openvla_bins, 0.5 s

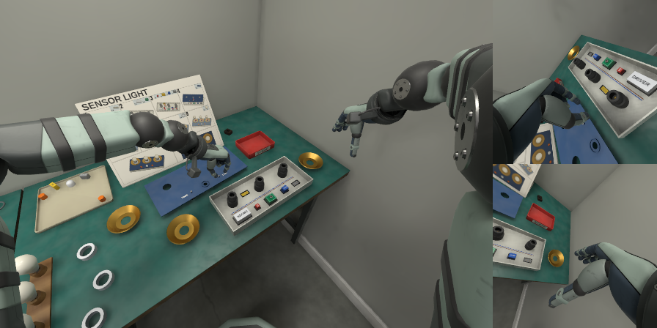R 246 -61 483, 0 70 71, -6 -71 70, 81, tips 13 -10 103, 18 89 104, 3 90 105, -11 90 102. L -80 25 596, 1 70 71, -81 42 -41, 10, tips 13 -23 105, 13 -55 105, 6 -37 60, -8 -34 55. Base. Head -3 45. Camera 559, 0 -70 -71

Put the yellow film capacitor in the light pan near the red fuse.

128 128 128 128 128 128 255 128 128 128 128 128 128 128 128 128 128 128 128 126 127 128 128 128 128 33 128 128 128 128 128 128 127 128 129 128 128 128 128 128 128 128 128
